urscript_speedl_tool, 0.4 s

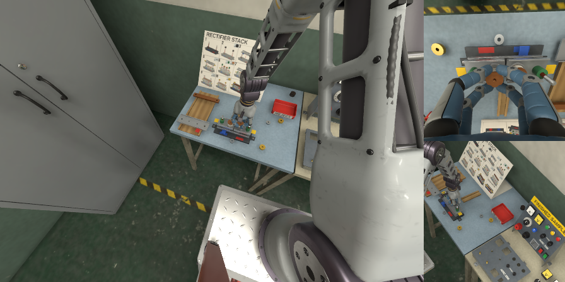R 143 593 428, 0 100 0, -93 0 36, 5, tips 19 -10 145, 18 11 145, -18 10 145, -18 -9 145. Camera 1502, 0 88 48, 100 0 0

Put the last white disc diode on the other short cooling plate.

speedl(in_tool([0.000, 0.000, 0.012, 0.00, 0.00, 0.00]), a=5)
rq_move(255)
set_thumb([0.000, 0.000, 0.000])
set_index([0.000, 0.000, 0.000])
set_middle([0.000, 0.000, 0.000])
set_ring([0.000, 0.000, 0.000])
